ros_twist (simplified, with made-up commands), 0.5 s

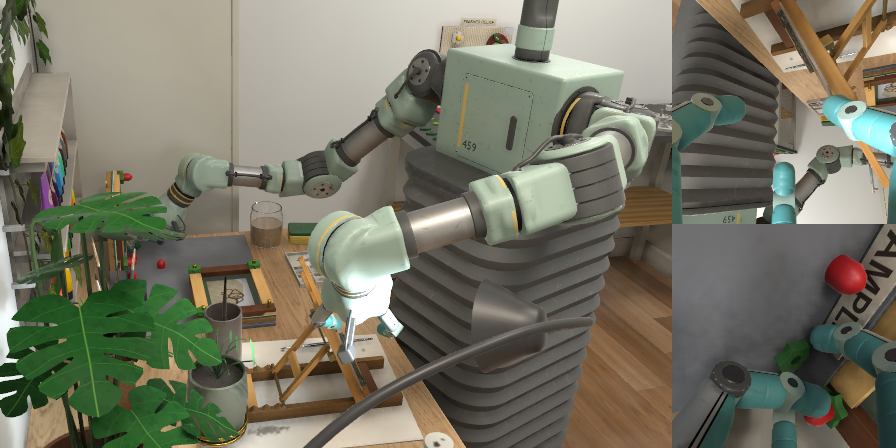R 552 -614 17, 51 -32 -80, 68 -42 60, 39, tips 0 23 116, 26 15 147, -26 15 147. L 506 155 235, -49 -45 -75, 87 -35 -36, 61, tips 0 39 147, 33 -19 146, -33 -19 146. Base. Camera 1058 807 763, -55 -72 -42, -81 58 6

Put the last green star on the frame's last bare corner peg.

right_twist: {linear: {x: 0.000, y: 0.000, z: 0.000}, angular: {x: 0.00, y: 0.00, z: 0.00}}
right_gripper: {position: 0.031}
right_thumb: {thumb_x: 0.000, thumb_y: 0.000, thumb_z: -0.003}
right_index: {index_x: -0.009, index_y: -0.006, index_z: 0.004}
right_middle: {middle_x: 0.010, middle_y: -0.005, middle_z: 0.004}
left_twist: {linear: {x: 0.000, y: 0.000, z: 0.000}, angular: {x: 0.00, y: 0.00, z: 0.00}}
left_gripper: {position: 0.061}
left_thumb: {thumb_x: 0.000, thumb_y: 0.000, thumb_z: 0.000}
left_index: {index_x: 0.000, index_y: 0.000, index_z: 0.000}
left_middle: {middle_x: 0.000, middle_y: 0.000, middle_z: 0.000}
cmd_vel: {linear: {x: 0.000, y: 0.000}, angular: {z: 0.000}}
